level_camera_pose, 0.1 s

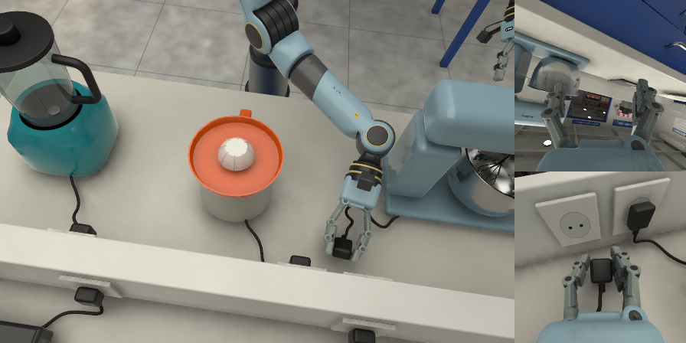R 194 692 230, -29 40 -87, -94 5 33, 36. L 651 640 638, 3 55 -84, 96 23 19, 104. Camera 739, 4 86 51, 100 -5 0
R549673307471540413406505533036 L663660409503555416596523519104

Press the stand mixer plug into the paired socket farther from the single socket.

R550674307475537410403497525027
